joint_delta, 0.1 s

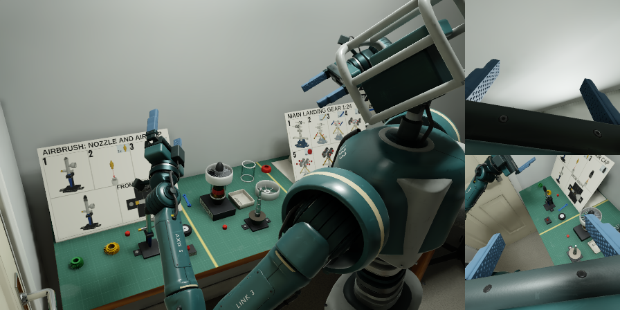R joints 66 58 -11 139 -76 86 26, 326 -150 520, 49 67 -56, 80 -60 -3, 110. L joints 18 41 -11 115 -67 14 59, 536 188 442, 71 -62 35, 7 55 83, 110. Torso joints 508. Base. Camera -145 720 885, 56 -65 -51, -73 -68 7

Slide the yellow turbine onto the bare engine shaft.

R501500499499500500500500 L543565470483356645395500 B500500500
